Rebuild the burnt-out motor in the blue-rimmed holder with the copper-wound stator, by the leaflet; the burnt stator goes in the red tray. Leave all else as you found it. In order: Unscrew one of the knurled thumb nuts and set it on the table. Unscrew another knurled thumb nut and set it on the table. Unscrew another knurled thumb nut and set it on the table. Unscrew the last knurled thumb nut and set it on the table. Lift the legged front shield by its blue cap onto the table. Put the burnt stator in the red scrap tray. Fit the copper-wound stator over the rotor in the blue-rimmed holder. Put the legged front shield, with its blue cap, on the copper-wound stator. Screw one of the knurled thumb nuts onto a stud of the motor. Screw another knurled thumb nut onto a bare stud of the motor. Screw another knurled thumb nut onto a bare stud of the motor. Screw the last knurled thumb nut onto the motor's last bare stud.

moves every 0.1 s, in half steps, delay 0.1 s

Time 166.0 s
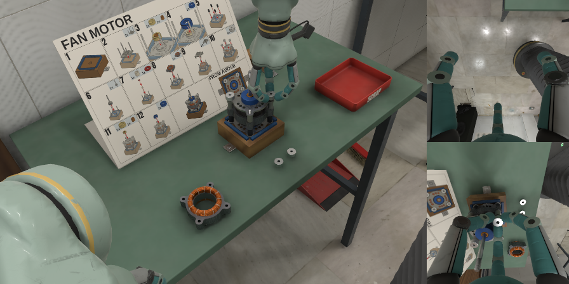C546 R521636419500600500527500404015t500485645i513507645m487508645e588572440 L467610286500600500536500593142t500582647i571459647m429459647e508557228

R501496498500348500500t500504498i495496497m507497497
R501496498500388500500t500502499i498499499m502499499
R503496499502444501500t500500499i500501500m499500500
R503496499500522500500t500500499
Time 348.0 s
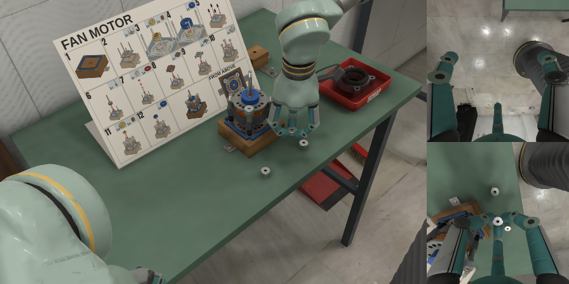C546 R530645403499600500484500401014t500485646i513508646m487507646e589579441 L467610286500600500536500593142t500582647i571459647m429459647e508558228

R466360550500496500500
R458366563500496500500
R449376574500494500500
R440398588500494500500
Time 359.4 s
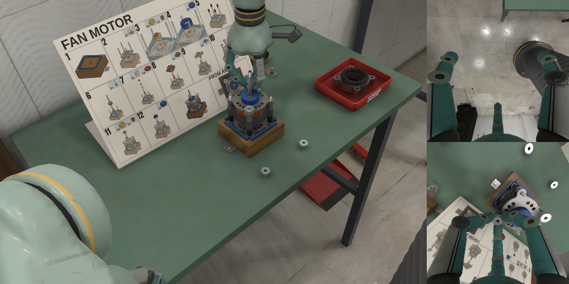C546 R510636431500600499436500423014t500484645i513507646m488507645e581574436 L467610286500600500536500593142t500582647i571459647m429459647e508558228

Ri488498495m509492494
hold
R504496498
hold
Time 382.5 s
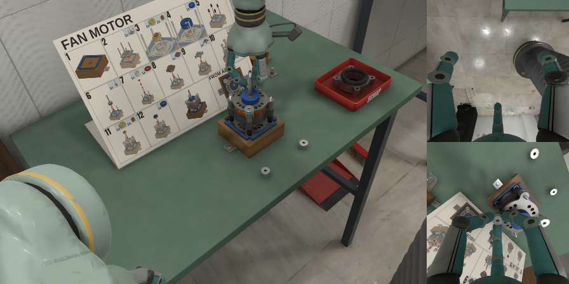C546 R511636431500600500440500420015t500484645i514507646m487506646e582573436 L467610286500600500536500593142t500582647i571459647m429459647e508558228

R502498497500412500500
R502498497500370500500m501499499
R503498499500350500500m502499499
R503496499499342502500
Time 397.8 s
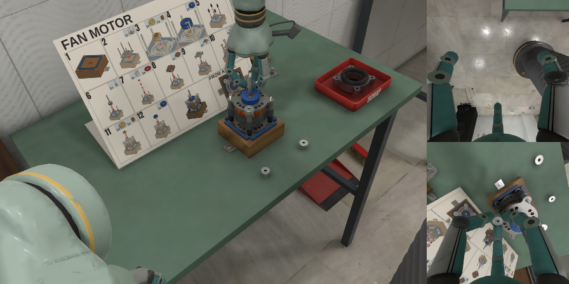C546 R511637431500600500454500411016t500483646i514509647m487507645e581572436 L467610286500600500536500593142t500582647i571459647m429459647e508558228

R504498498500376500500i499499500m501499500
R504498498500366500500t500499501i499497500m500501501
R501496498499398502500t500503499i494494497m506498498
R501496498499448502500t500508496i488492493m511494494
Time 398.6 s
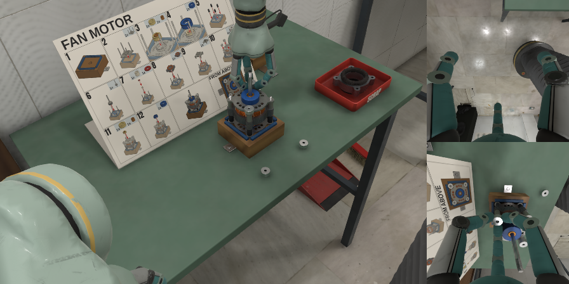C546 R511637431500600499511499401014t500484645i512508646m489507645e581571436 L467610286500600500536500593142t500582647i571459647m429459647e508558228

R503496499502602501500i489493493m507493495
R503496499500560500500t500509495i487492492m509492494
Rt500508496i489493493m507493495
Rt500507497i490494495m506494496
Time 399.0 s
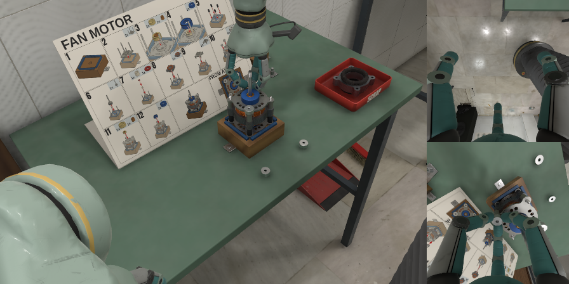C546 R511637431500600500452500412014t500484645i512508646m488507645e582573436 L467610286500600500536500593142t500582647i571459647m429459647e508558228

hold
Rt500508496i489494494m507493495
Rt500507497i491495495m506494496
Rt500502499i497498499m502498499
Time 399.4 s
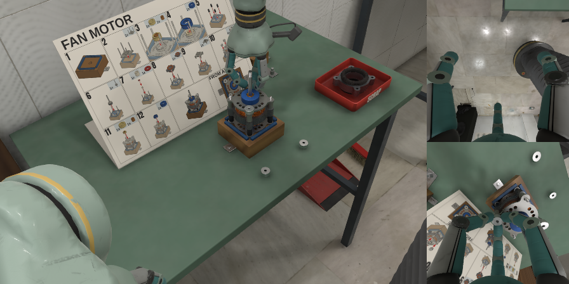C546 R511637431500600500450500413014t500483645i513508646m488507645e582573436 L467610286500600500536500593142t500582647i571459647m429459647e508558228

R503496499500492500500t500499500i501500500m499500500
R503496499500454500500i500500499
R503496499502410501500t500501500i499500500m501500500
R503496499502374501500
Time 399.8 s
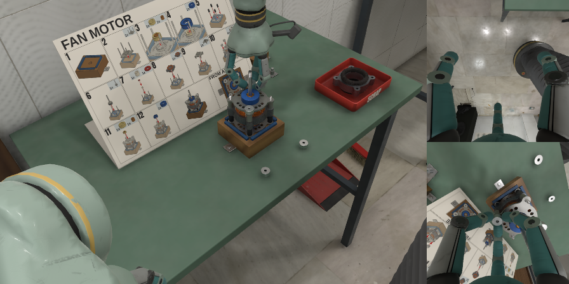C546 R511637431500600500468500405018t500482646i514509646m487508645e582572436 L467610286500600500536500593142t500582647i571459647m429459647e508558228

R504498498500364500500t500499500i499498499m499500500
R504498498500398500500t500503499i494495497m505497498
R503498499500448500500t500508496i489492493m511494494
R503496499500522500500t500512494i484489490m515491491
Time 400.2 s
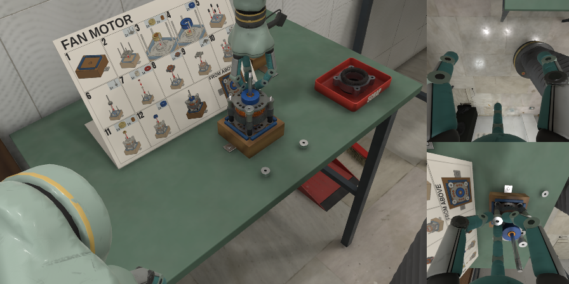C546 R511637431500600500524500403015t500483646i512509646m487507645e581571436 L467610286500600500536500593142t500582647i571459647m429459647e508558228

R502496501500582500500t500507497i490492494m509495495
R502496501500624500500t500507497e490506496
R502496501500634500500
R503496499500602500500m508494495
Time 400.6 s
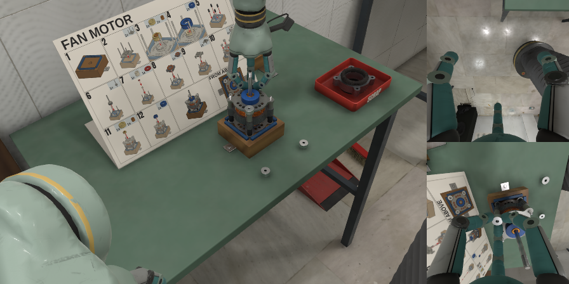C546 R511637431500600500484500401014t500483645i512508646m489507645e581572436 L467610286500600500536500593142t500582647i571459647m429459647e508558228

R503496499500560500500t500509496i488492492m510493494
Rt500508497i489493494m508494495
Rt500507497i490493494m507494496
hold
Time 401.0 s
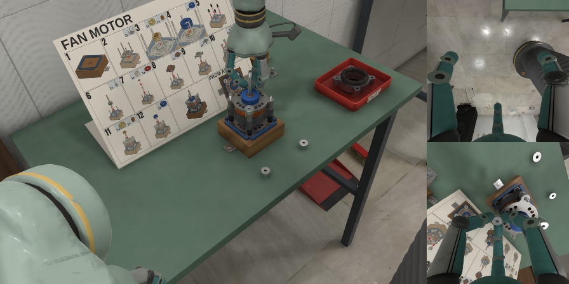C546 R511637431500600500451500413013t500483645i512508646m489507645e581572436 L467610286500600500536500593142t500582647i571459647m429459647e508558228

Rt500508496i488493493m509493494
Rt500510495i487492492m511492493
Rt500507497i491494495m508494496
Rt500501499i498499499m502499499
Rt500499500i501500500m499501500
Rt500498500i501501500m498501500
R504490498t500499500m499500500
R504472498t500498500i501501500m499500500
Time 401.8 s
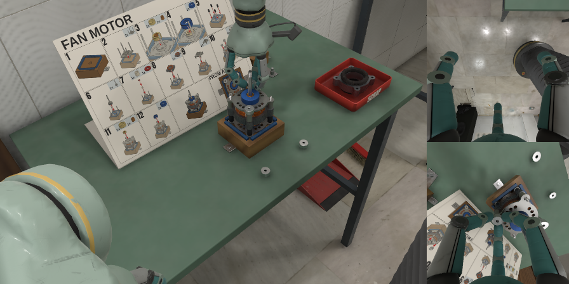C546 R511637431500600500451500413017t500482645i514509646m487509645e581572436 L467610286500600500536500593142t500582647i571459647m429459647e508558228

R507448497t500499500i502501500m499500500
R514418490500496500500t500501500i501500500
R526402478502492501500t500500501i503501500m497501500
R549418460500484500500t500499501m496502501
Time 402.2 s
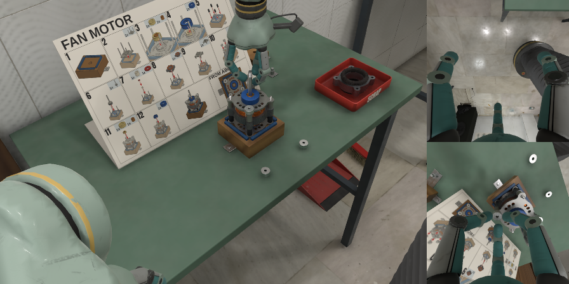C546 R512629430500600500451500413019t500481646i515509646m486509645e583566436 L467610286500600500536500593142t500582647i571459647m429459647e508558228

R570452442500476500500t500498501i503501501
R586500431500470500500
R591542427500468500500
R588574428500468500500t500499500m499500500
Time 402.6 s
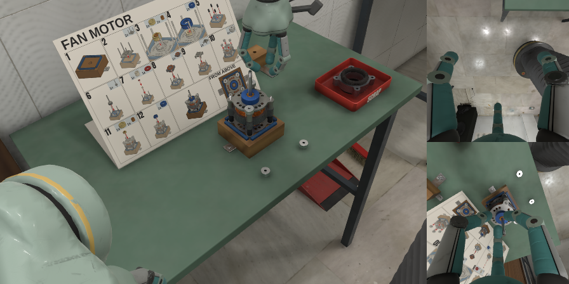C546 R520621423500600500461500408025t500480647i518510647m483510646e590563438 L467610285500600500536500593142t500582647i571459647m429459647e508558228

R582594434498472499500
R571608440498476499500
R559616452498480499500
R543622466500484500500
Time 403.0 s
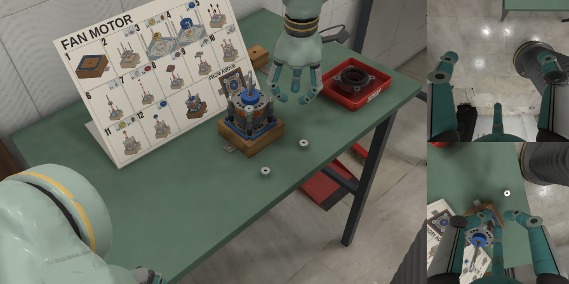C546 R533635412500600500476500403026t500479647i518510647m482510646e596570443 L467610286500600500536500593142t500582647i571459647m429459647e508558228

R528616478e497556505
R516592486e490548501
R509564494e491534499
R505534496
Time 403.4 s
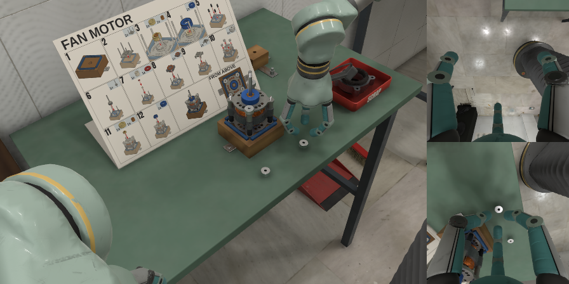C546 R538654408500600501483500402026t500479647i518510647m482510646e597580445 L467610286500600500536500593142t500582647i571459647m429459647e508558228

hold
hold
hold
hold
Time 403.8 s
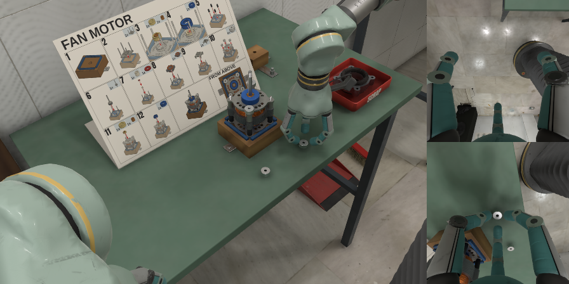C546 R539658408500600500483500401026t500479647i518510647m482510646e596582445 L467610286500600500536500593142t500582647i571459647m429459647e508558228

R500508500498500499500
R499520502
R499528502
R499526502
R500518500
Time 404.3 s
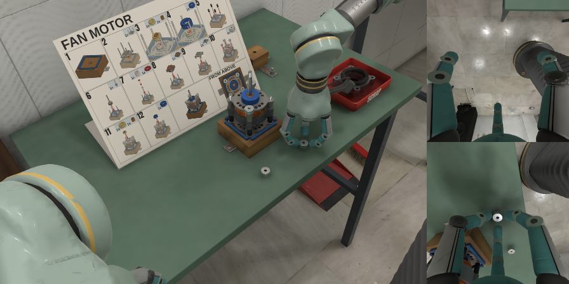C546 R538661408500600500483500401026t500479647i518510647m482510646e596584445 L467610286500600500536500593142t500582647i571459647m429459647e508558228

hold
hold
Rt500504500i496498500m503499500
Rt500505500i495497500m504498500
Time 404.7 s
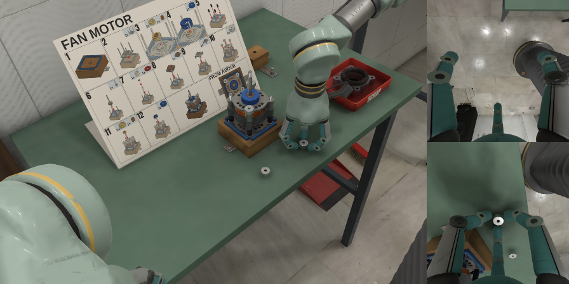C546 R538664408500600500483500401026t500479647i518510647m482510646e596585444 L467610286500600500536500593142t500582647i571459647m429459647e508558228

Rt500505500i495497500
Rt500505500i495497499m504498500
Rt500503500m504498500
Rm501499500
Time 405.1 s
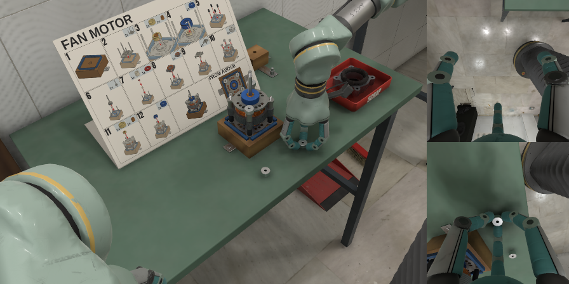C546 R538664408500600500483500401016t500484647i514508647m485509647e596585444 L467610286500600500536500593142t500582647i571459647m429459647e508558228

Rt500505497i493496496m505497497
Rt500509495i488493493m510494494
Rt500510495i487492493m512493493
Rt500508496i489494494m510494494
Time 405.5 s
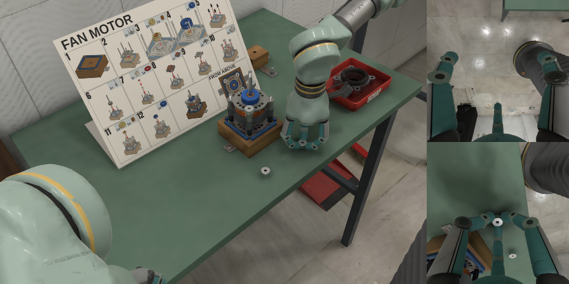C546 R538664408500600500483500401014t500485646i512507646m486508646e596585444 L467610286500600500536500593142t500582647i571459647m429459647e508558228

Rt500506497i492495496m508495496
hold
hold
R503478499
R500456500500498500500
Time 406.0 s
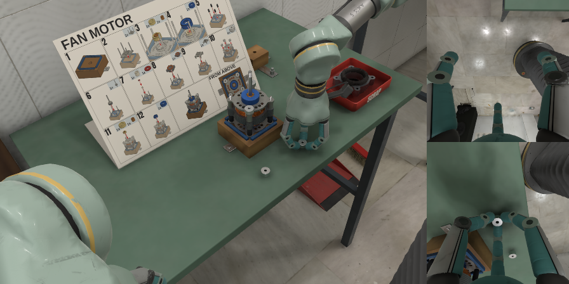C546 R538664408500600500483500401014t500485646i512507646m486508646e596585444 L467610286500600500536500593142t500582647i571459647m429459647e508558228

R492422505500492500500
R485398509500484500500
R475378517500474500500
R467370522500466500500
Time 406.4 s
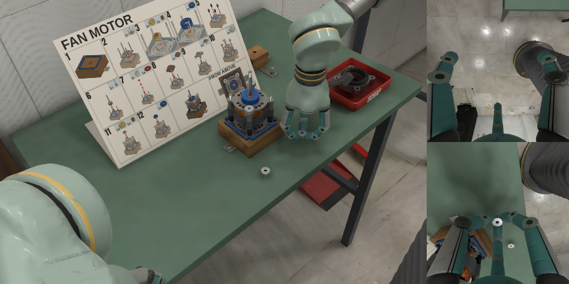C546 R537652409500600500488500401014t500485646i512507646m486508646e596578444 L467610286500600500536500593142t500582647i571459647m429459647e508558228

R458368525500460500500
R454370528500454500500
R448380531500448500500
R445394534502446501500
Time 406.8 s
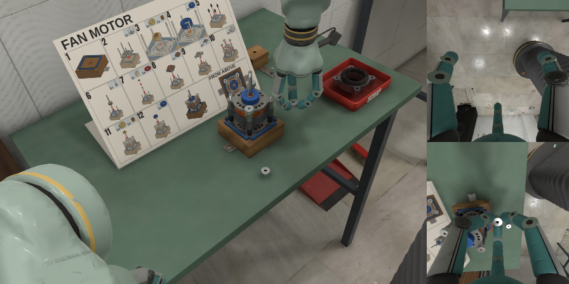C546 R531634413500600500507499400014t500485646i512507646m486508646e595569442 L467610286500600500536500593142t500582647i571459647m429459647e508558228

R449432532502450501500
R458474525502458501500
R473524516500472500500e472506487
R486558510
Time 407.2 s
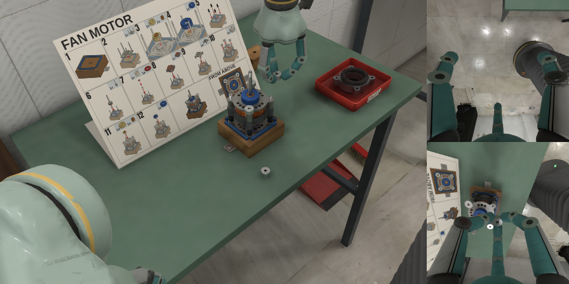C546 R522622418500600500536500407014t500485646i512507646m486508646e589561438 L467610286500600500536500593142t500582647i571459647m429459647e508558228

R497566505
R502556501
R503534499
hold
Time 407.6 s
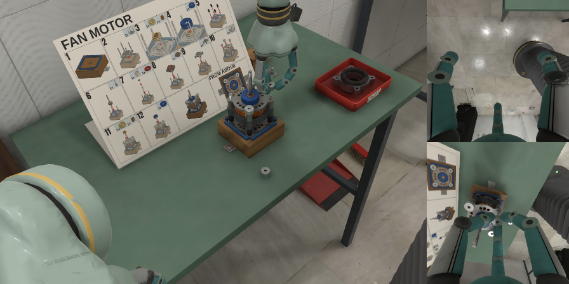C546 R520632419500600500540500408014t500485646i512507646m486508646e588566439 L467610286500600500536500593142t500582647i571459647m429459647e508558228

hold
hold
hold
R503500499
R506502499
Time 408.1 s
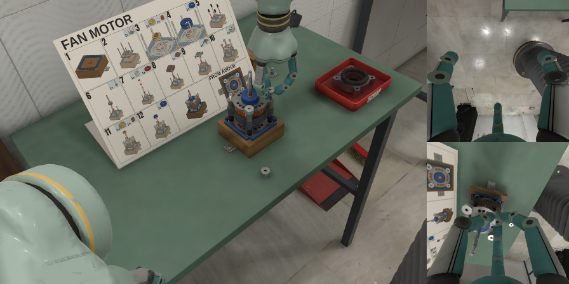C546 R520633419500600500540500408014t500485646i512507646m486508646e588566439 L467610286500600500536500593142t500582647i571459647m429459647e508558228

R506502499i492496496m509495495
R506502499
R504502498
R504504498
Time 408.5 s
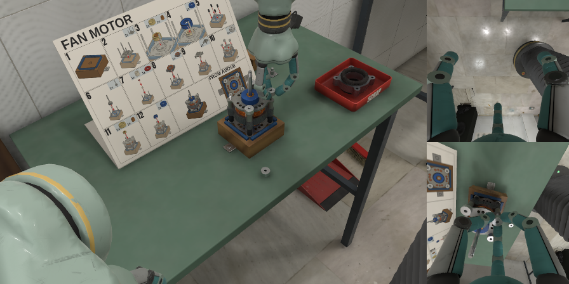C546 R521634419500600500540500408014t500485646i512507646m486508646e588567439 L467610286500600500536500593142t500582647i571459647m429459647e508558228

R503506499
R503508499
R503508499
R503508499
